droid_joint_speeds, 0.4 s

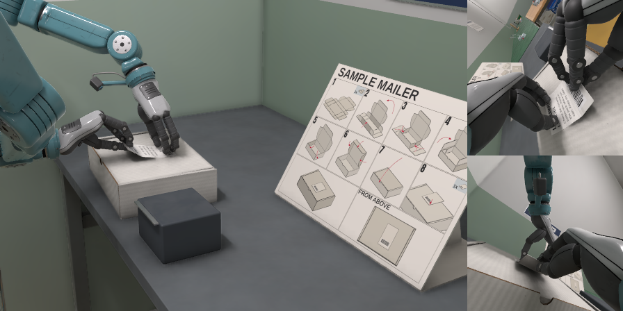R joints 35 -11 -100 54 -51 -102 128, 446 31 103, 82 -15 -55, 48 -35 81, 0, tips 15 40 124, 22 49 125, 5 53 125. L joints 67 15 -90 60 98 -40 -66, 524 9 88, 21 -1 -98, 6 100 0, 32, tips 15 -23 124, 21 -69 125, 4 -70 126. Torso joints 371. Base. Camera -106 -1061 533, 57 74 -36, 79 -61 0

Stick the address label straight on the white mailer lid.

[0.00, 0.00, 0.00, 0.00, 0.00, 0.00, 0.00, 0.98, -0.004, -0.024, 0.006, 0.002, 0.017, 0.006, 0.000, 0.016, 0.003, 0.00, 0.00, 0.00, 0.00, 0.00, 0.00, 0.00, 0.68, 0.002, -0.003, 0.001, 0.000, 0.004, -0.001, 0.000, 0.000, 0.000, 0.000, 0.000, 0.000, 0.000]
